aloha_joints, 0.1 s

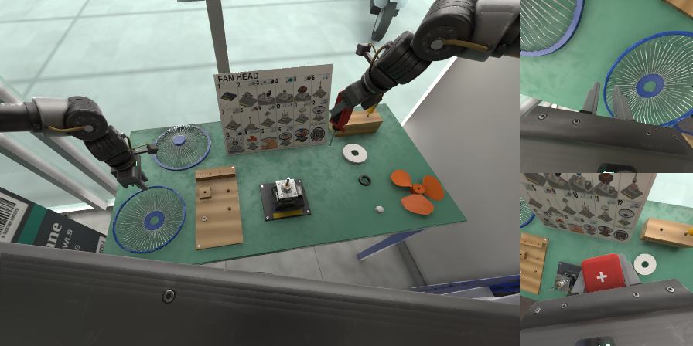R joints 102 32 -106 95 -57 0 114, 632 -174 271, 33 28 -90, 64 -77 -1, 42. L joints 89 59 -122 107 -59 -9 69, 425 434 70, 0 0 -100, -91 -41 0, 24. Torso joints 814. Camera 119 7 696, 53 6 -85, 11 -99 0
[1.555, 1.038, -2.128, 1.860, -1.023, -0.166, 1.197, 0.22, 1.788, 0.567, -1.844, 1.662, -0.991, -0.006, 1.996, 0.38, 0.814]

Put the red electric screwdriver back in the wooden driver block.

[1.555, 1.039, -2.128, 1.860, -1.023, -0.165, 1.196, 0.22, 1.780, 0.526, -1.878, 1.460, -0.976, 0.033, 1.963, 0.29, 0.814]
